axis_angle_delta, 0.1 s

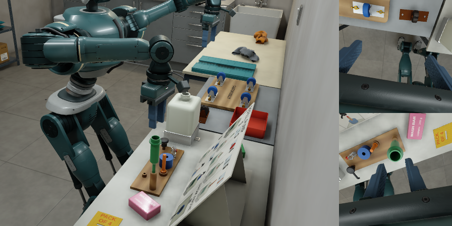R 477 -342 257, 0 -1 -100, -9 -100 1, 34. L 417 307 332, 0 0 -100, 0 -100 0, 110. Base. Camera 811 -1091 707, -33 83 -46, 91 40 7

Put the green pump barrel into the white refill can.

right position: 0.0 0.1 -2.7; rotation: 0.99 -0.14 0.00 0.1
left position: 0.0 0.0 0.0
